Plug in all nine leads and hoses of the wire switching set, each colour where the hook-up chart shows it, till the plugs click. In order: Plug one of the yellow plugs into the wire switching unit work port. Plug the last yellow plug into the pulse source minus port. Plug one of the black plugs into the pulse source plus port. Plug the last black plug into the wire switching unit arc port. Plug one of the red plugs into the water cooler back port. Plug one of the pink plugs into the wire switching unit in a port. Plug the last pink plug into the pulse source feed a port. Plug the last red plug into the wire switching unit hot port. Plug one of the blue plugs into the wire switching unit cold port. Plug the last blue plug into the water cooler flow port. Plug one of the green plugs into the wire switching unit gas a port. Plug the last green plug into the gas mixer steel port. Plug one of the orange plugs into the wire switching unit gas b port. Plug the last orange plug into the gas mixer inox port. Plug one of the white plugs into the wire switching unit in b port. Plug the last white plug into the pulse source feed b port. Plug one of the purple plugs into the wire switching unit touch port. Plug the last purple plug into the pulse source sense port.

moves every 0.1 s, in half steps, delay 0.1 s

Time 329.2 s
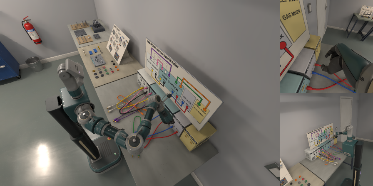C549 R558718372546587518537500407017t515524624i515570625m507543574r490540566l479539560e488679313

hold
hold
hold
hold
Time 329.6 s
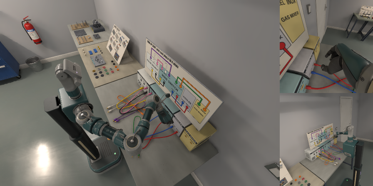C549 R555717372546587518537500407017t515524624i515570625m507543574r490540566l479539560e488679313

hold
hold
R492498499
R480508490
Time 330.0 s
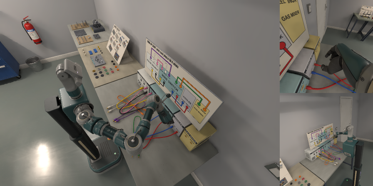C549 R556718372546587518537500407017t515524624i515570625m507543574r490540566l479539560e488679313

R464520476
R441534459501504503500
R422542447505512504500
R416546445512526509500
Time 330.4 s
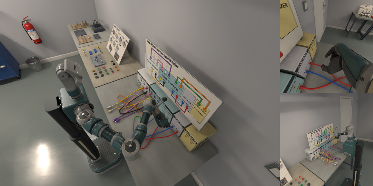C549 R547723365546587518535501406017t515524624i515570625m507543574r490540566l479539560e485681307

R421544449518538513500
R431540457520544514500
R438536460521546512500
R441532463522546508500
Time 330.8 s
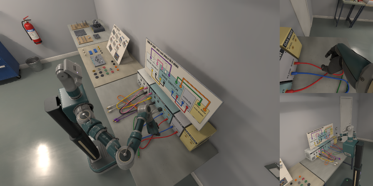C549 R531732355544588517508515401017t515524624i515570625m507543574r490540566l479539560e478684298

R441532463521546506500
R443530464516548504500
R444530466512550502500
R445530469510550502500
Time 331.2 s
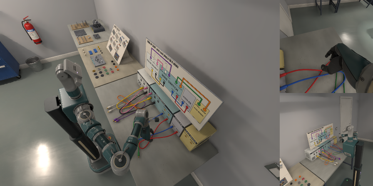C549 R520739347547587514473529408017t515524624i515570625m507543574r490540566l479539560e472686292

R447530470506550500500
R450530473500550500500
R453530476496550500500
R459528478491550501500
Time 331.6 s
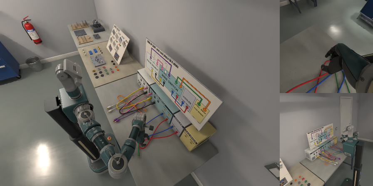C549 R509746340549587498442532425017t515524624i515570625m507543574r490540566l479539560e469687289

R461528479488550504500e513502511
R466526483486550508500
R470526484483548511500
R473528488482546513500
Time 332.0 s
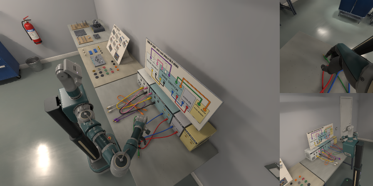C549 R501752334541587474418523448017t515524624i515570625m507543574r490540566l479539560e471688292

R478530490484544515500
R484532492483544517500
R488536493484544520500
R489544494486538520500
